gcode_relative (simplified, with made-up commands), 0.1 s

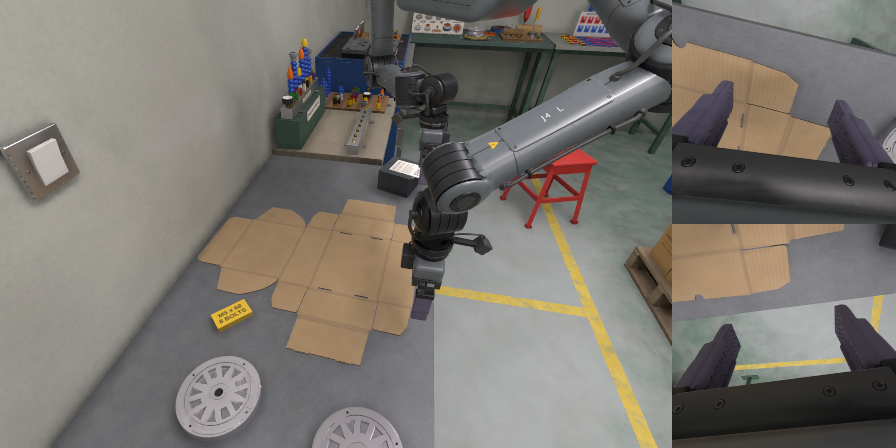R 139 104 188, 6 6 -100, -71 -70 -8, 94. L 401 365 128, -6 -6 -100, 71 70 -8, 94. Base. Camera 806 663 671, -44 -65 -62, -82 57 0

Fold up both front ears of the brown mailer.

M100 (base) 5.2 -1.2 -1.1
